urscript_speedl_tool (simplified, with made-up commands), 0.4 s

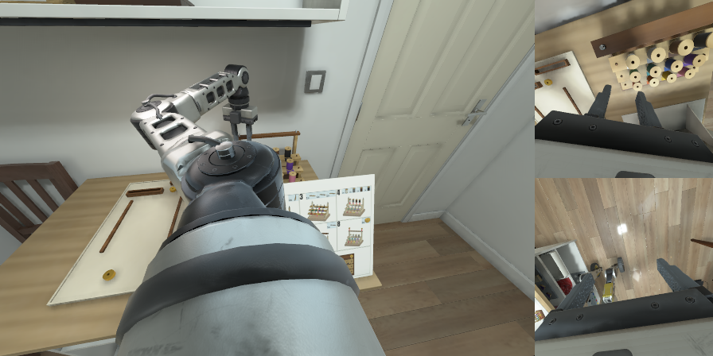R 396 292 -336, 0 100 0, 17 0 -99, 110. L -93 310 615, 0 100 0, 94 0 -33, 44. Base. Head 80 39. Camera 556, 0 63 78, 100 0 0

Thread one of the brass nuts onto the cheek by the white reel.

right: speedl(in_tool([0.000, 0.000, 0.000, 0.00, 0.00, 0.00]), a=5)
right: rq_move(0)
left: speedl(in_tool([-0.069, -0.037, 0.053, 0.00, -0.01, -0.63]), a=5)
left: rq_move(154)
set_base([0.000, 0.000, 0.000])
set_head([0.00, 0.00])
